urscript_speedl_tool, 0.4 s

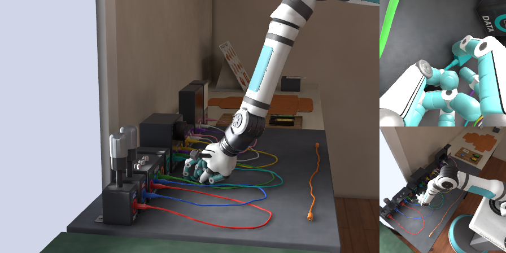R 27 519 1622, -51 77 39, 39 -20 90, 30, tips 0 14 125, 33 -11 146, 20 28 147, 16 -11 102, 22 8 79. Base. Camera 519, 0 21 98, 100 0 0

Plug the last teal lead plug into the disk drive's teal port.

speedl(in_tool([-0.003, -0.002, 0.000, 0.00, 0.00, 0.00]), a=5)
rq_move(198)
set_thumb([0.000, 0.000, 0.000])
set_index([-0.025, 0.010, 0.003])
set_middle([-0.015, -0.023, 0.003])
set_ring([0.000, 0.000, 0.000])
set_little([0.000, 0.000, 0.000])
set_base([0.000, 0.000, 0.000])
